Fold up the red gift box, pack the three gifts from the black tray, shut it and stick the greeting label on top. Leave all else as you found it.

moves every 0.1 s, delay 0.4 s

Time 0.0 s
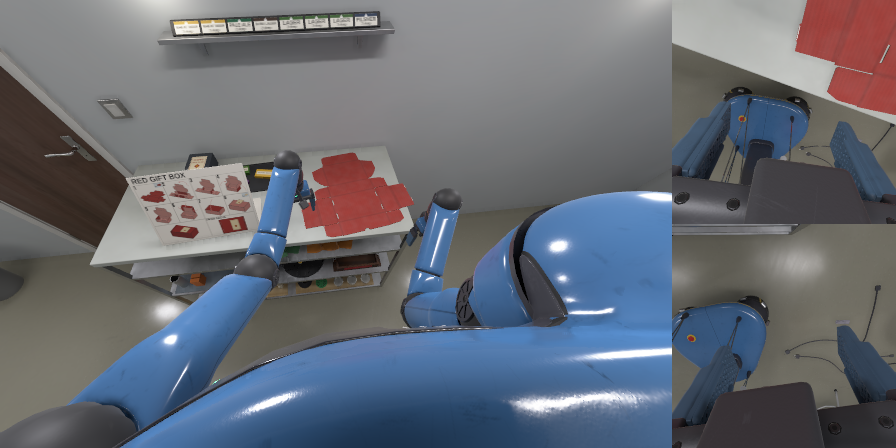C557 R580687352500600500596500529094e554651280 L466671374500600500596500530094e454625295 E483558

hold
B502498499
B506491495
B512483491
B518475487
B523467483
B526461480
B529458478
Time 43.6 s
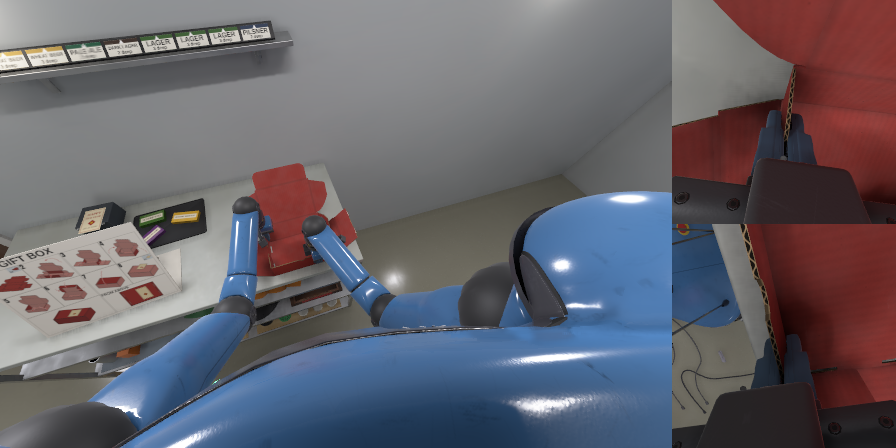C557 R483704339499600497470502595007e534650279 L430699360499600509596498527007e440641275 E483558

L503503493516500505500
L503504493516501505500
L503505493515501505500
L503505493515501505500
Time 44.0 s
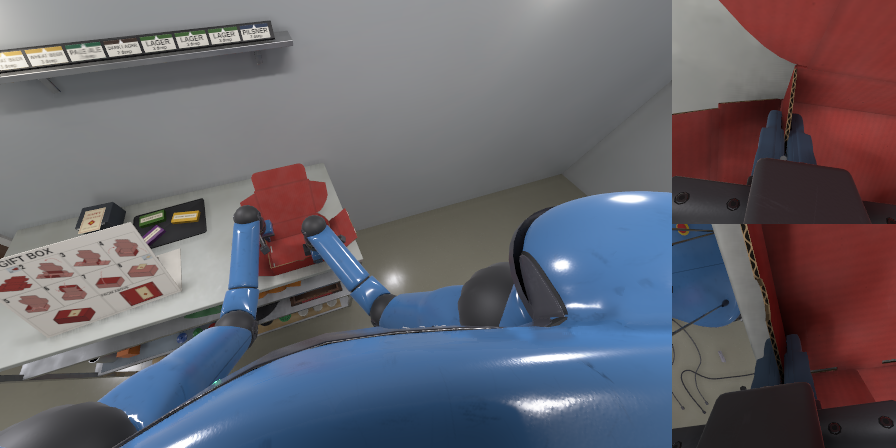C557 R483704339499600497470502595007e534650279 L430699358495597522596499528007e441645266 E483558

L503505493516501505500
L503505494516501505500
L502505494515501505500
L502505494515501505500
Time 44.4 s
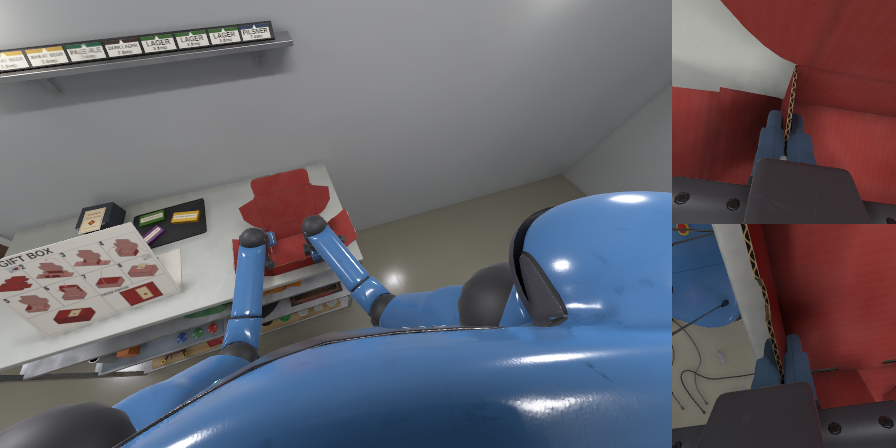C557 R483704339499600497470502595007e534650279 L431700356487588546596499529007e444651249 E483558

L502504496513500504500
L502501498509501503500
L501502499505501502500
L501503498
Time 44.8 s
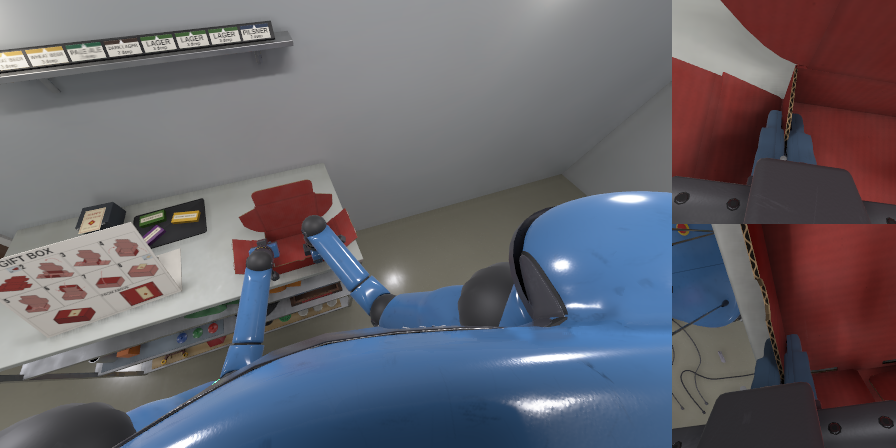C557 R483704339499600497470502595007e534650279 L432702354481573565596500528007e445653236 E483558

hold
hold
R499502502500502500540
R499502502500502500540
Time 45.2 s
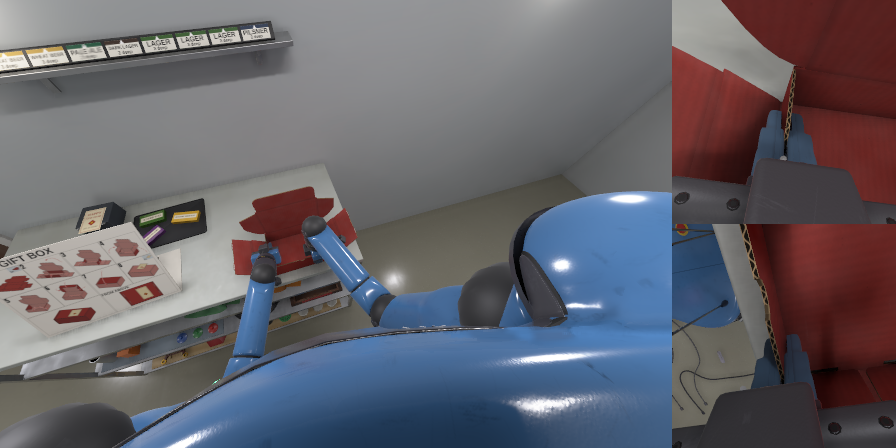C557 R483704339499600498470502595007e534650279 L432702353478563574596500528007e445653231 E483558

R499502502500502500540
R500501502500501500540
R500500501500501500540 L500503499502500501500
R500500500500501500528
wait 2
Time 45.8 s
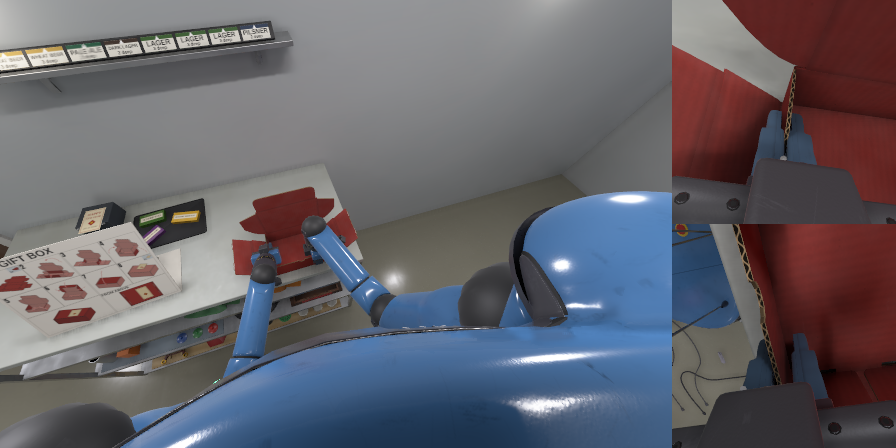C557 R483705339499600498471502596025e534650279 L432702353478563575596500528007e445653230 E483558

R501491502501501500500
R503470506502505501500
R509455511502511503500
R519458517503519506500
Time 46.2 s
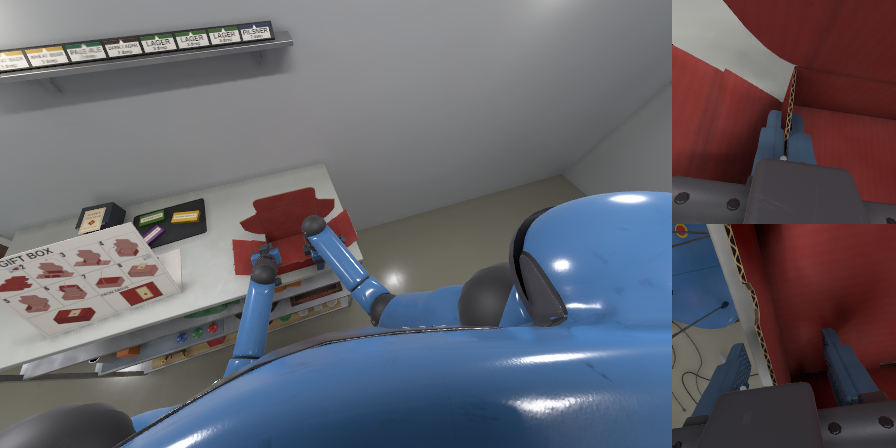C557 R483705339499600498471502596068e534650279 L432702353478562575596500528007e445653230 E483558

R527468522504525508500
R530479524505528509500
R530486525505528509500
R530489526506527510500
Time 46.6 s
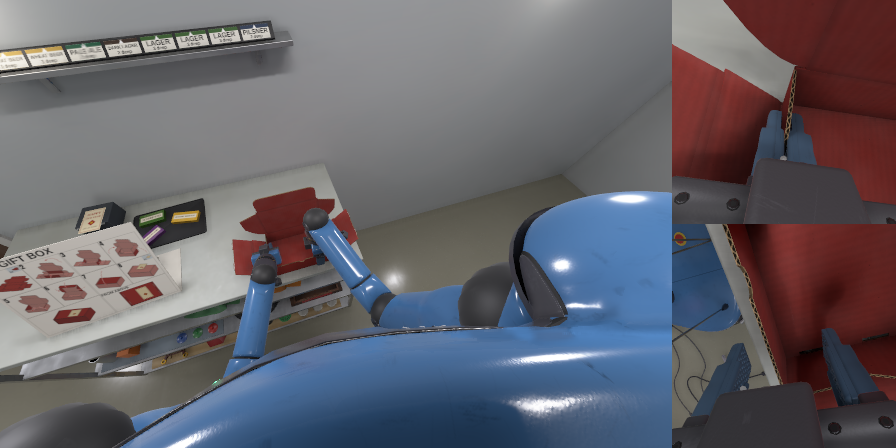C557 R485693342497600500480499598068e535650280 L432702353478563575596500528007e445653230 E483558

R528491529507527512500
R527492533508527513500
R528492536508526513500
R531494537507526512500
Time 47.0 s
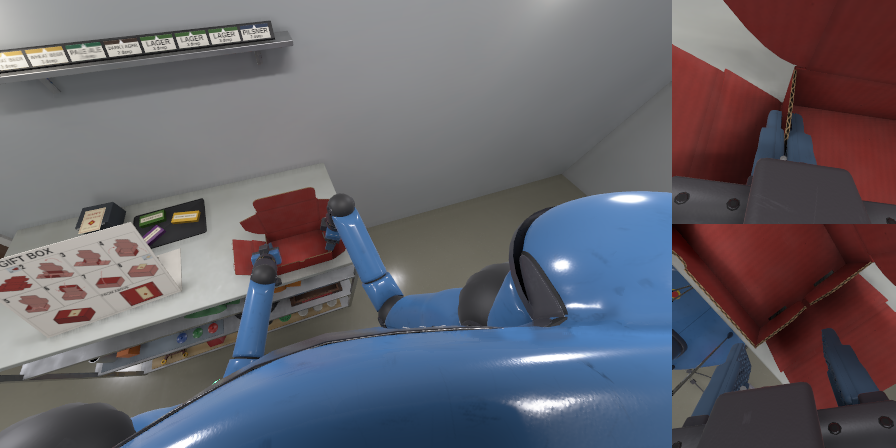C557 R497683352485598511521492597068e540651278 L432702353478563575596500528007e445653230 E483558

R533497536507527510500
R535500533506528509500
R532508527505527509500
R522522519505524508500
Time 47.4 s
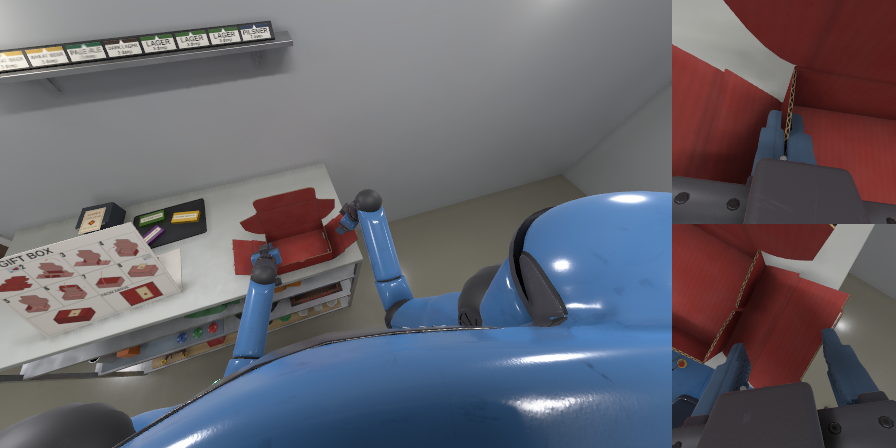C557 R510679367475592530560490579068e544651277 L432702353478562575596500528007e445653230 E483558

R511528511504518506500
R503517505502509502500
hold
hold
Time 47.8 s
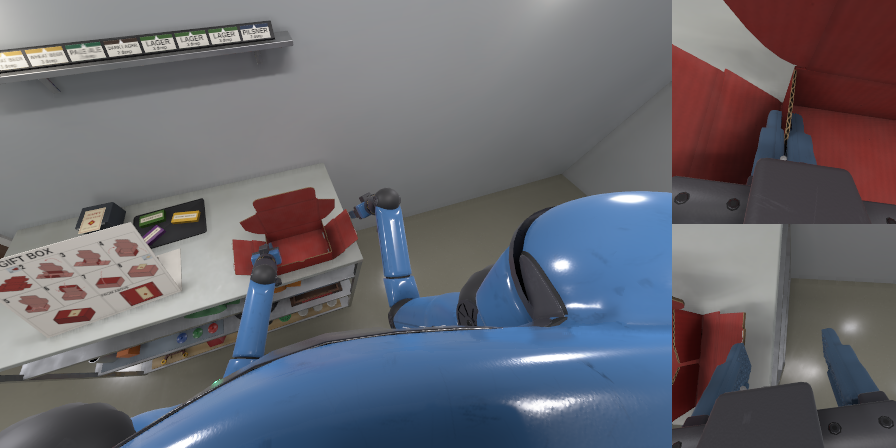C557 R524679381477585548588497547068e546652277 L432702353478563575596500528007e445653230 E483558

R500500499500500500500
R496498497
R487492492500501500500
R479487489
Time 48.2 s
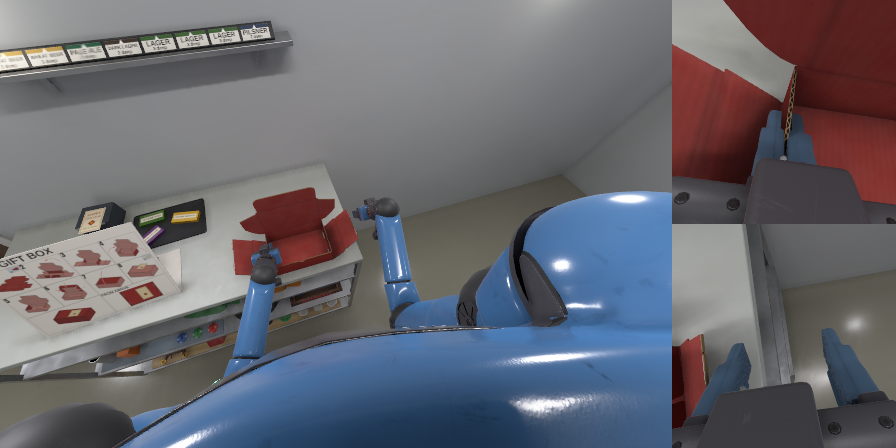C557 R527687384482582554595500531068e547652274 L432702353478562575596500528007e445653230 E483558

R475484489500501500500
R474484491
R473486492
R471488492
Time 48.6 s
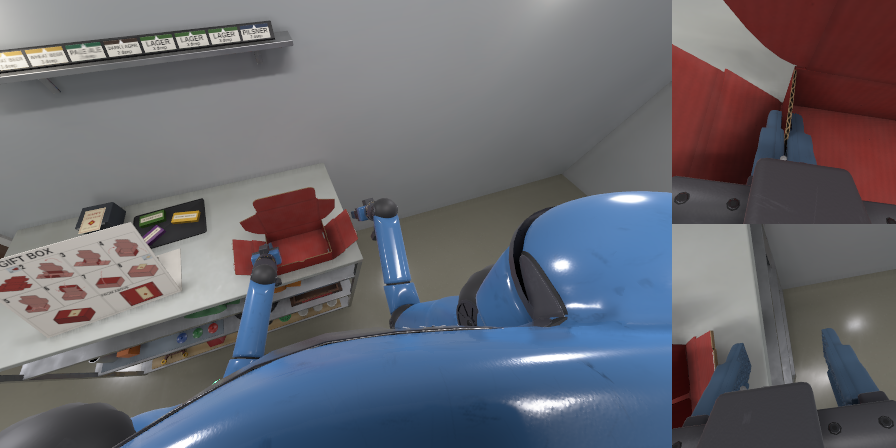C557 R525685382482582555595500531068e546652273 L432702353478563575596500528007e445653230 E483558

R470491491
R470494491
R470497491
R470500491
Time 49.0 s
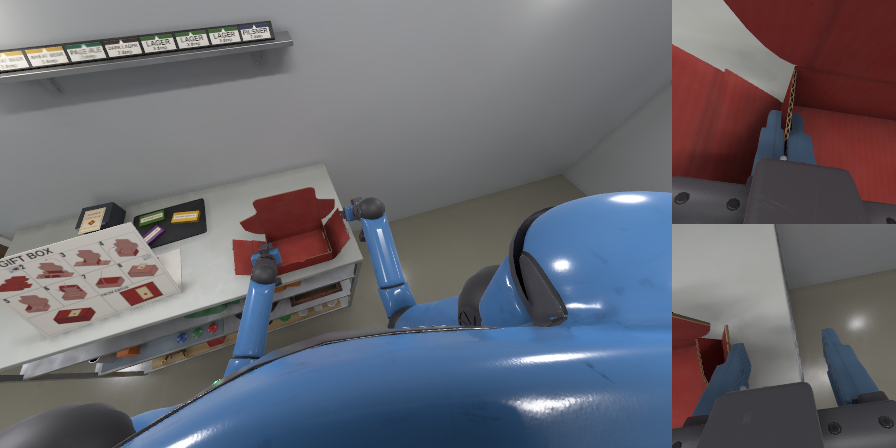C557 R513678378483582555596500530068e545652272 L432702353478563575596500528007e445653230 E483558

R471506491
R472513492
R476519493
R481524494
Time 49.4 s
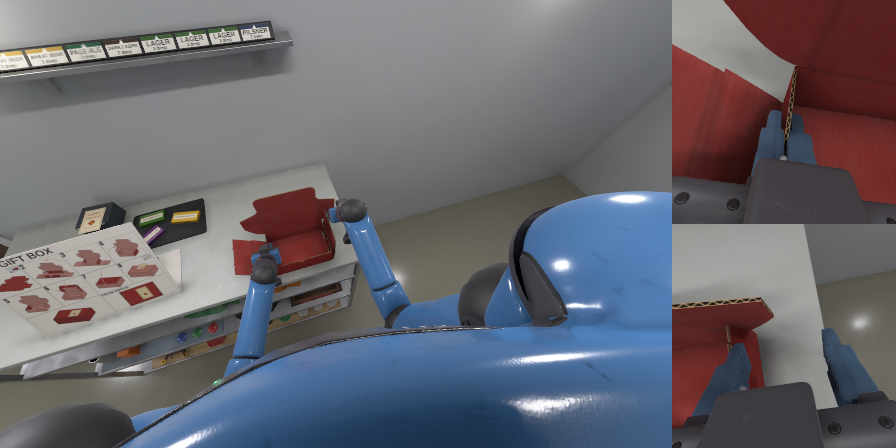C557 R500675374483582555596500530068e543652273 L432702353478563575596500528007e445653230 E483558

R487529495
R495531498
R503531500
R508532499
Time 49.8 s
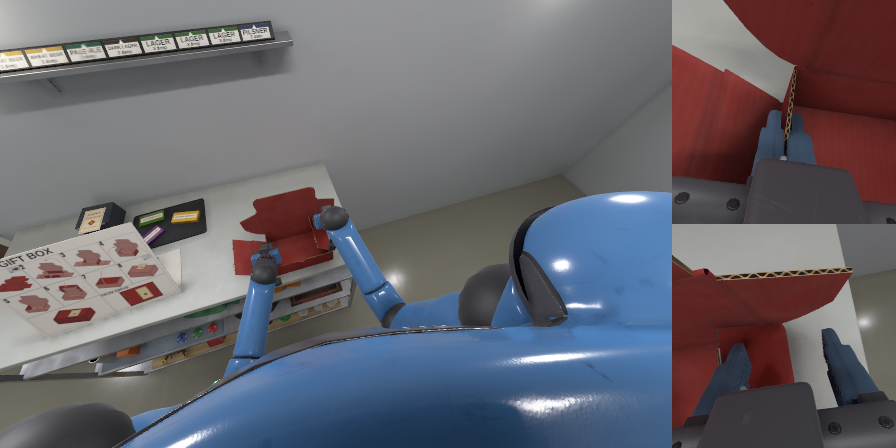C557 R488680370483582555596500529068e541652273 L432702353478563575596500528007e445653230 E483558

R511535495
R510529492
R506515495
hold
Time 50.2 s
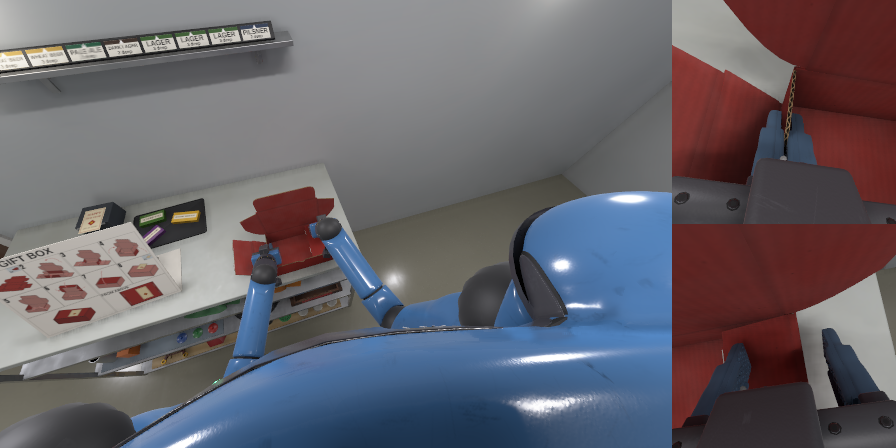C557 R485692370482581555595501530068e541652272 L433702353478563574596500528007e445653230 E483558

hold
R500501500500500499460
R500501500500500500460
R500500500500500500460
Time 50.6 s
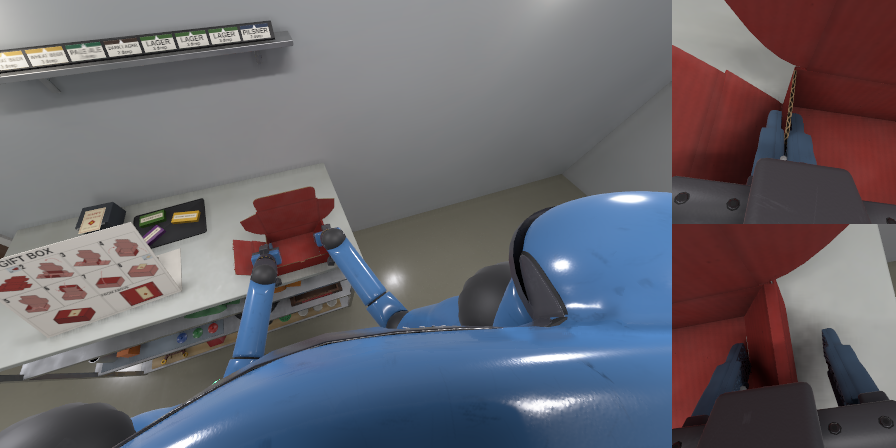C557 R488704367482582555595501530068e543652269 L432702353478563575596500528007e445653230 E483558

hold
hold
R501500501500500500460
R501500501500500500462
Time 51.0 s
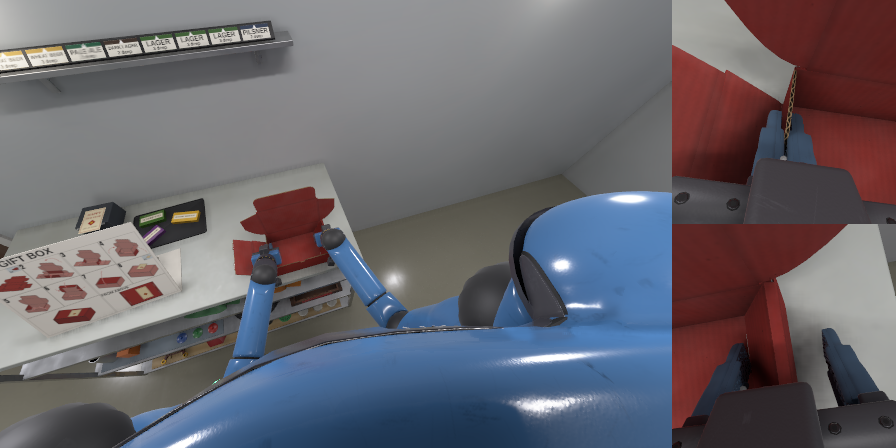C557 R488704367482582555595500530068e544652269 L433702353478563575596500528007e445653230 E483558

hold
hold
hold
hold
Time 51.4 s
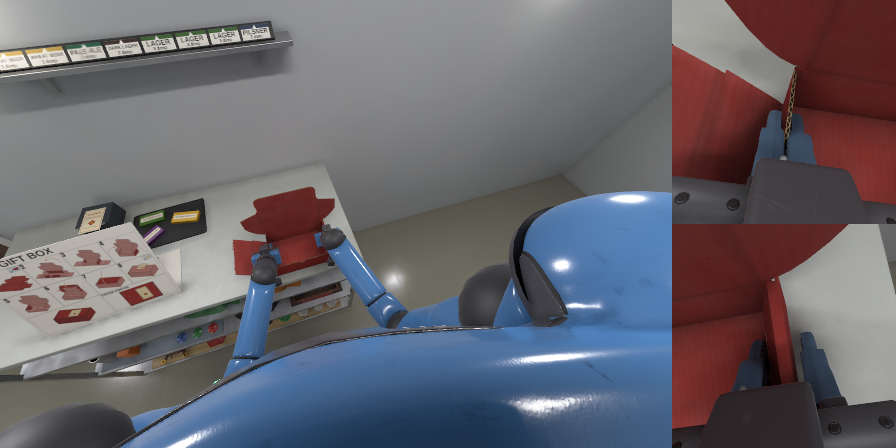C557 R488704367482582555595500530024e544652269 L433702353478562575596500528007e445653230 E483558

hold
R499500500499500501500 L499503500
R499500500498500504500
R499499500497500507500
R499499500497500509500
R499499500498500508500
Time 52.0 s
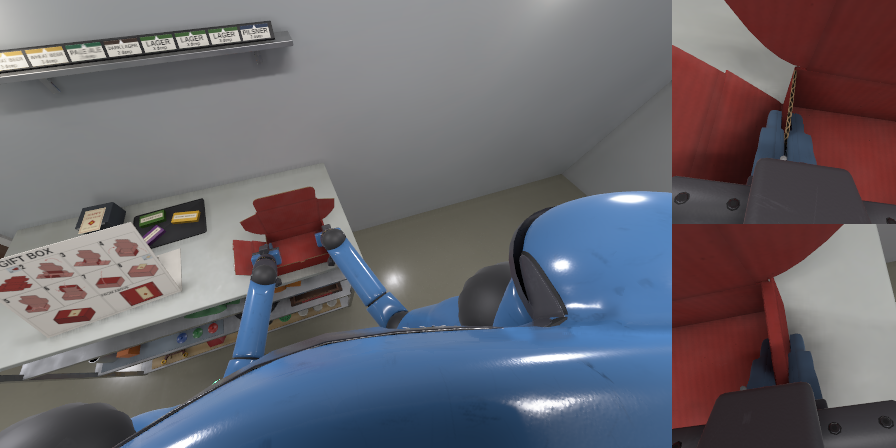C557 R488704367483582555595500530013e543652269 L432702353478563575596500528007e445653230 E483558

R500499500499500502500
R501499500500500497500
R500499500501500495500
R500499500501499496500
